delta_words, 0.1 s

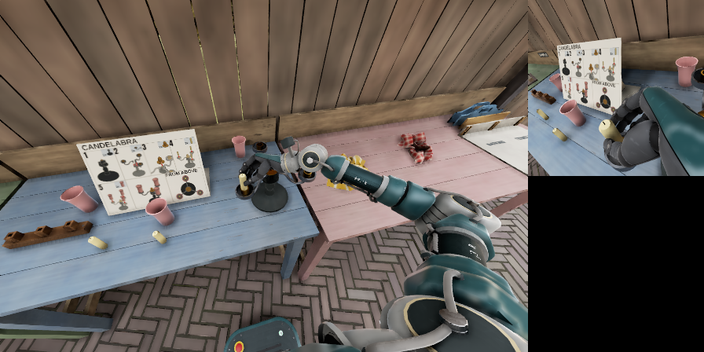R -62 423 375, -71 58 -40, -48 1 88, 17, tips 15 32 124, 21 64 125, 4 64 125, -13 58 121, -28 60 109. Base. Camera 662, 0 74 68, 100 0 0

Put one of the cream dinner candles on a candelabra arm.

R down 6 away 2 close 15t500509498i500493498m499497499r500500500 B500500500
